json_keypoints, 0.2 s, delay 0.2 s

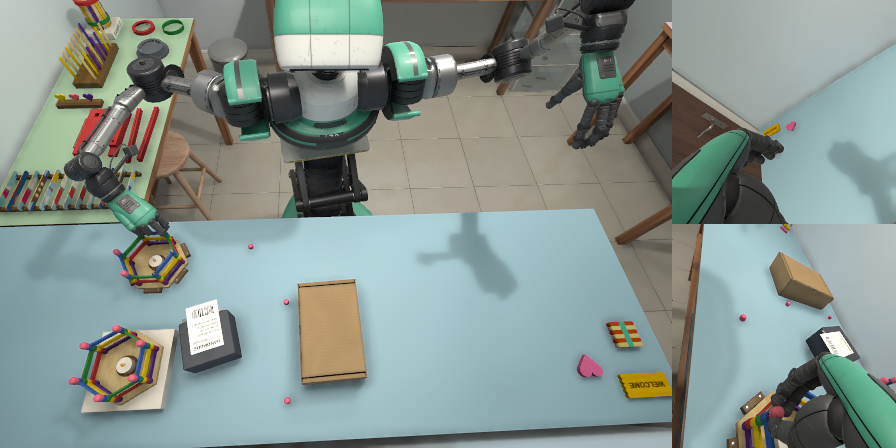R 268 -499 110, 2 -1 -100, 71 70 1, 7, tips 16 35 125, 23 59 125, 7 56 125, -11 43 56, -22 42 51. L 359 458 400, 1 0 -100, -100 0 -1, 96, tips 15 12 123, 21 -106 124, 4 -106 125, -13 -107 122, -28 -104 102. Base. Camera 780 -130 912, -47 11 -88, 20 98 1
{"right": {"points": [266.2, -498.0, 230.1, 258.2, -508.3, 110.0, 277.7, -489.1, 110.2], "thumb": [15.5, 35.2, 124.6], "index": [23.2, 59.3, 125.1], "middle": [6.6, 56.0, 125.4], "ring": [-10.5, 42.6, 56.2], "little": [-22.2, 42.0, 51.1]}, "left": {"points": [358.0, 458.1, 519.8, 301.3, 457.8, 399.2, 417.3, 457.7, 400.4], "thumb": [15.1, 12.0, 123.1], "index": [21.1, -105.7, 124.2], "middle": [4.0, -106.2, 125.3], "ring": [-12.5, -106.9, 121.6], "little": [-28.1, -104.4, 102.2]}, "base": [0.0, 0.0, 0.000]}

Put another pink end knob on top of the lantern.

{"right": {"points": [266.3, -498.0, 224.0, 261.0, -505.8, 104.0, 275.2, -491.7, 104.1], "thumb": [15.6, 42.7, 122.4], "index": [22.5, 55.5, 124.0], "middle": [6.3, 52.0, 123.5], "ring": [-10.7, 42.8, 56.0], "little": [-21.8, 42.1, 51.3]}, "left": {"points": [358.2, 458.2, 519.7, 301.5, 458.0, 399.1, 417.5, 457.9, 400.3]}, "base": [0.0, 0.1, 0.000]}
